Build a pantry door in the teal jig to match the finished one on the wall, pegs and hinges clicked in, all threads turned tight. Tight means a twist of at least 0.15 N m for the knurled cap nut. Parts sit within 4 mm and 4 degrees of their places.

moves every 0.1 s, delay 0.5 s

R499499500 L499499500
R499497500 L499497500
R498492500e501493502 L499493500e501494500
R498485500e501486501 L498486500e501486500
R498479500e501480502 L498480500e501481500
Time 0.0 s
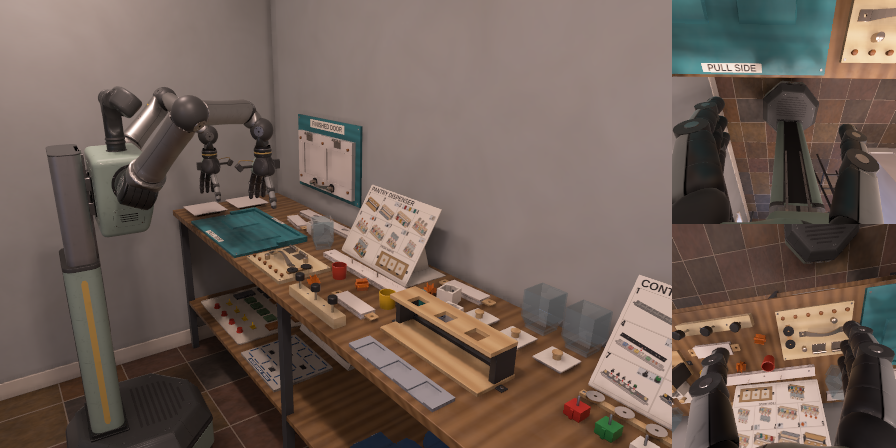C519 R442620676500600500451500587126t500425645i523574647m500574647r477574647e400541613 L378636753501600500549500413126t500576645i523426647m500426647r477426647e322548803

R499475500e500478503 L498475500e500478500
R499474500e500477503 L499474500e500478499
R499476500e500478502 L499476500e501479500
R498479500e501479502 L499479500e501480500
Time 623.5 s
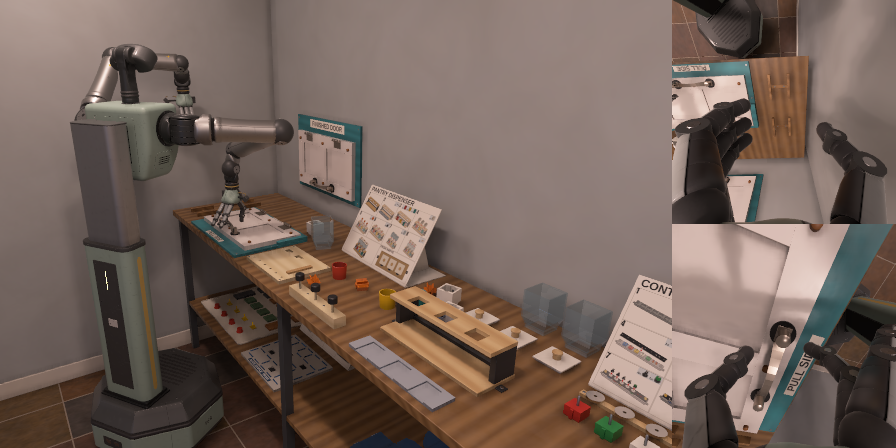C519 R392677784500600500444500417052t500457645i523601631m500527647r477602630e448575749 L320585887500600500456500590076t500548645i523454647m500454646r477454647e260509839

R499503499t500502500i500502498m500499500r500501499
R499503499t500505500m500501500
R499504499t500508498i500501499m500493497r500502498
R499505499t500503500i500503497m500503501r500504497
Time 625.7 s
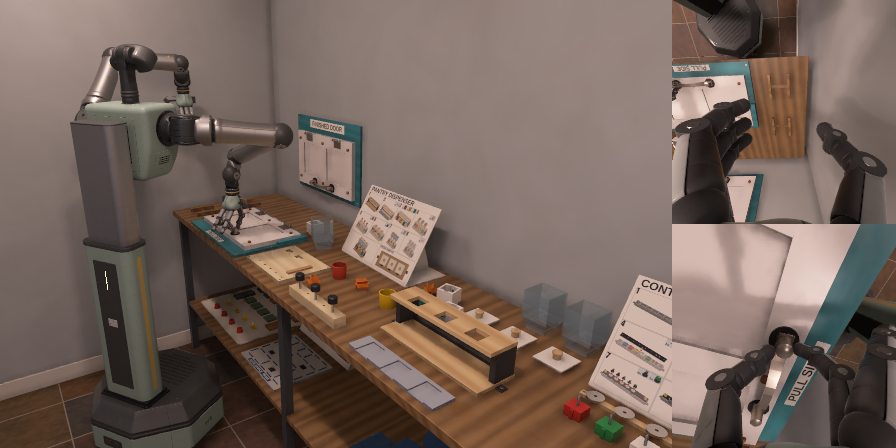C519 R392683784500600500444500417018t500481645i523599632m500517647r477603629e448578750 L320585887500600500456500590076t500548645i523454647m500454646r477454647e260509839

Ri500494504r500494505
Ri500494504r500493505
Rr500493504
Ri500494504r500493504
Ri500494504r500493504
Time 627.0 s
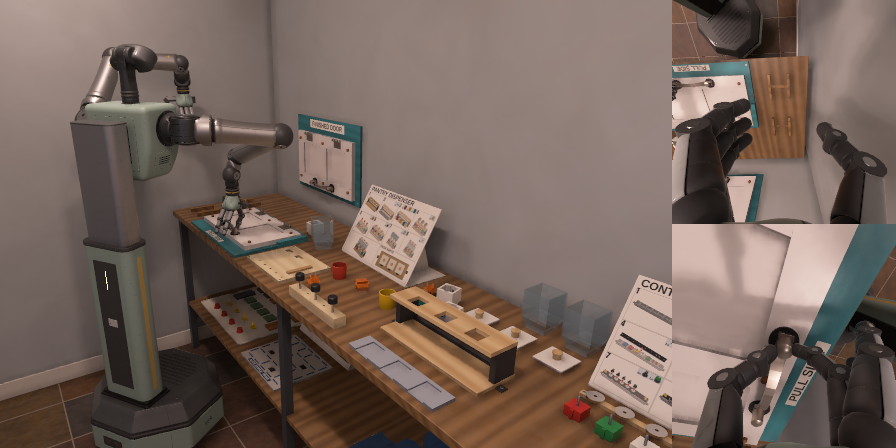C519 R392683784500600500441500419014t500484644i523584643m500515646r477582644e448578750 L320585887500600500456500590076t500548645i523454647m500454646r477454647e260509838

R499498499500527500500
R499499500500525500500
R499499500500516500500
hold
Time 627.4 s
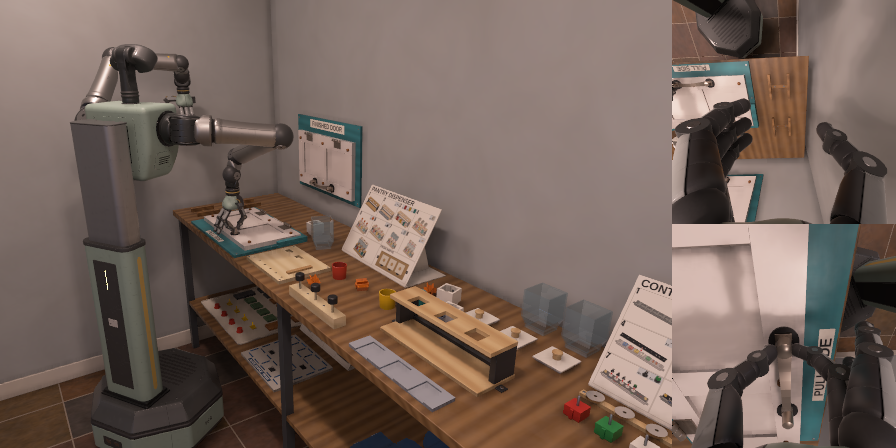C519 R392683784500600500415500447014t500484644i523584643m500515646r477579645e448579749 L320585887500600500456500590076t500548645i523454647m500454646r477454647e260509838

hold
hold
hold
hold
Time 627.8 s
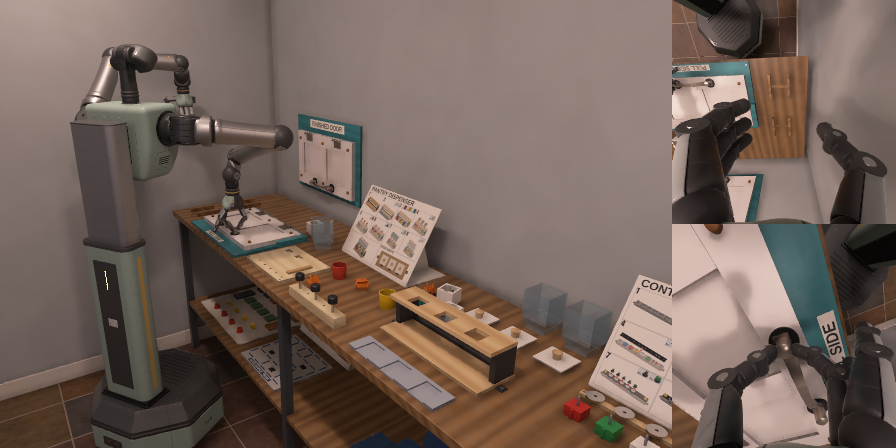C519 R392683784500600500402500480014t500484644i523584643m500515646r477579645e448580749 L320585887500600500456500590076t500548645i523454647m500454646r477454647e260509838

R500498498
Re500497501
hold
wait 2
Rt500516493m500474488
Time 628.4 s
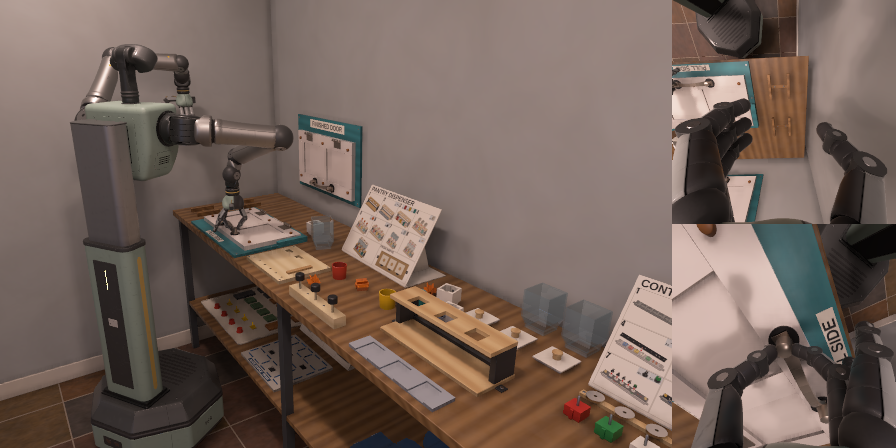C519 R392683784500600500402500482014t500484644i523584643m500515646r477579645e448580749 L320585887500600500456500590076t500548645i523454647m500454646r477454647e260509838

Rt500501500m500499500
Rt500499500m500501500
hold
Rt500500499
Rt500499499m500500499
Rt500495499i500501499m500504499r500502499
Rt500492500i500509494m500507499r500512493
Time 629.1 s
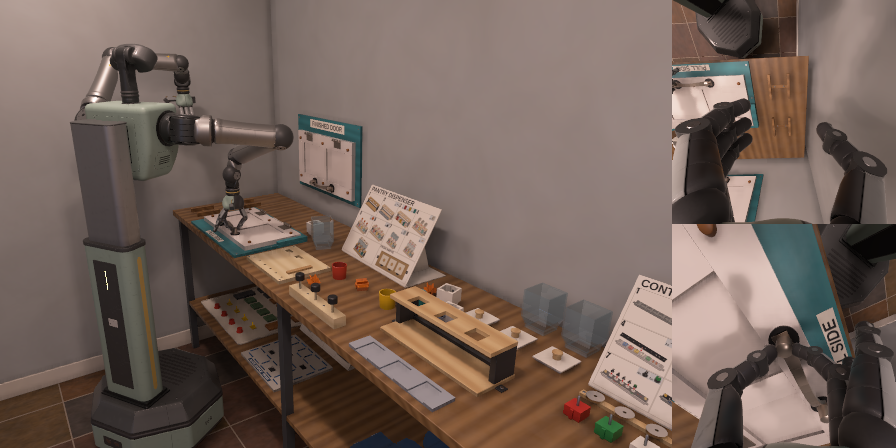C519 R392683784500600500402500482015t500483644i523584643m500516647r477579645e448579749 L320585887500600500456500590076t500548645i523454647m500454646r477454647e260509839

Rt500493501i500514490m500506500r500515491
Rt500496501i500514490r500516490
Ri500510492m500501501r500514490
Ri500507495
Rr500506495
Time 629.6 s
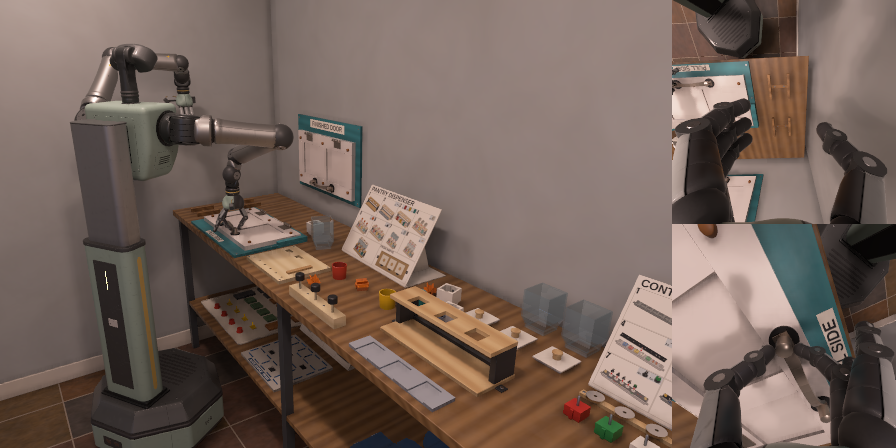C519 R392683784500600500402500482025t500478644i523586642m500521646r477581644e448579749 L320585887500600500456500590076t500548645i523454647m500454646r477454647e260509839

hold
Rr500502498
R499499499500495500500i500502498
R498500498501486500500i500502498
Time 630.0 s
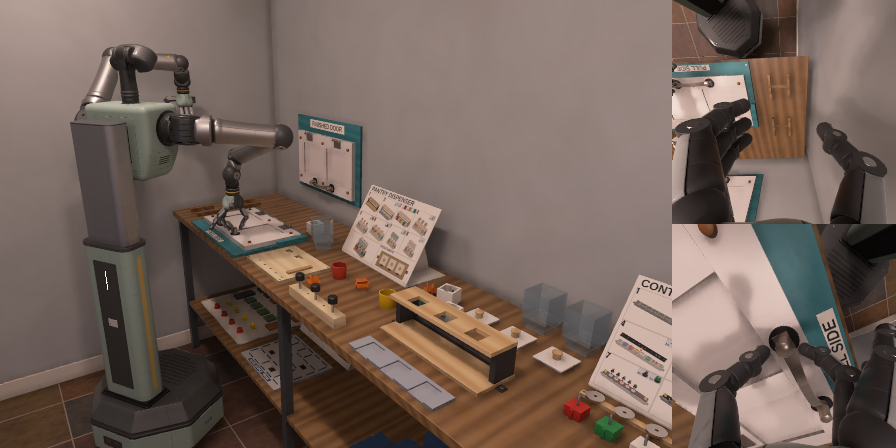C519 R392683784500600500402500482032t500474645i523600631m500524647r477599632e448579749 L320585887500600500456500590076t500548645i523454647m500454646r477454647e260509839

R498500498501474500500
R499499499500462499500e500498504
R500499500500460499500
R499499500500468500500i500503497
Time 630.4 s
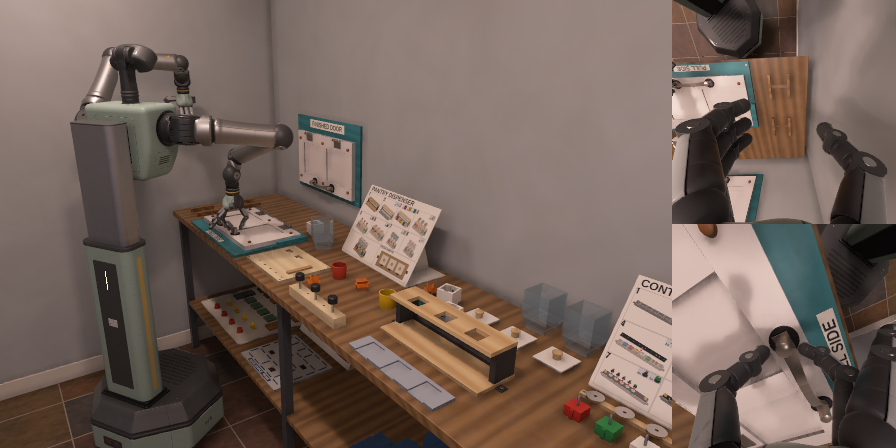C519 R392683784500600500402500481032t500474645i523601631m500524647r477602630e448579749 L320585887500600500456500590076t500548645i523454647m500454646r477454647e260509839

R499499499500480500500e500497502
R499499499500492500500
hold
R499500499500500500500
